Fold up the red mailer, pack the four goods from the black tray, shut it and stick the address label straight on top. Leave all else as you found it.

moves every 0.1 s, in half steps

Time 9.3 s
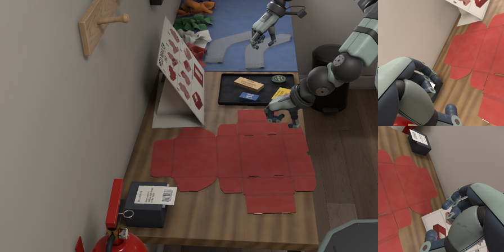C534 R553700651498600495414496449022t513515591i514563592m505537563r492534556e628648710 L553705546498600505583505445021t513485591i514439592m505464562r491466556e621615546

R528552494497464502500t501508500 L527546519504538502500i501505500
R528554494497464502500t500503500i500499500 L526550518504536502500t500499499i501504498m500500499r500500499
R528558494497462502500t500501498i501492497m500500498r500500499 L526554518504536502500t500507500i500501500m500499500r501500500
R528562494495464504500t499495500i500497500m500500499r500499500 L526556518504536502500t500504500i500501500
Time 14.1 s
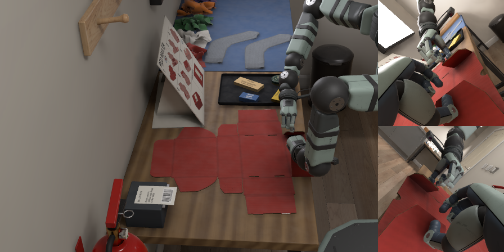C534 R574764616499589454481454413009t515525590i515556591m505536563r492534555e606689707 L574764590501588547515546413008t515475590i514444591m505463563r491466555e579673529

R502548476490500500500t499496502 L503548523510500500500t499503501
R503542485493500500500 L504540515508500501500
R502522493496500501500t499498501 L503522508
R503518498 Lt499502500
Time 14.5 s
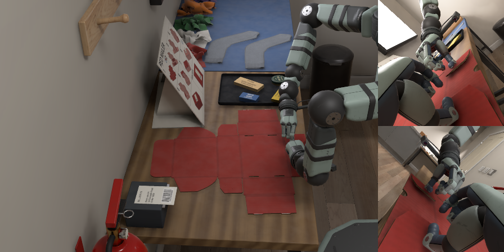C534 R574770612498586449481450416011t514522591i515556591m505536563r492534555e603695703 L574770593500586551515551415010t513477591i514444591m505463563r491466555e578682529

hold
R500506503502500499500t500499500 L499506498499500498500t501502501
R501482512506500498500 L499482488494500499500t501502501
R503456523510500500500 L500456474490498500500
